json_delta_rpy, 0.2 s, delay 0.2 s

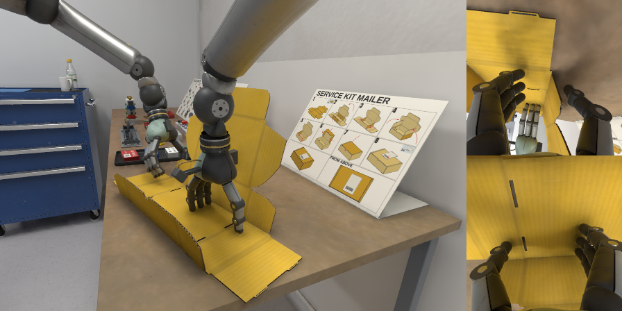R 503 -143 20, 6 1 -100, 9 100 2, 108, tips 0 -65 145, 23 62 146, 0 61 147, -23 61 147. L 566 110 38, -11 -47 -87, 99 -12 -6, 64, tips 0 42 145, 23 -40 147, 0 -40 147, -23 -40 147. Base. Camera 148 -485 310, 73 62 -31, 65 -76 3

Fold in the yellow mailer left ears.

{"right": {"grip": 0.73, "thumb": {"thumb_x": 0.0, "thumb_y": 0.9, "thumb_z": 1.0}, "index": {"index_x": 0.0, "index_y": -0.9, "index_z": 0.6}}, "left": {"position": {"x": 0.2, "y": -0.6, "z": 0.0}}}
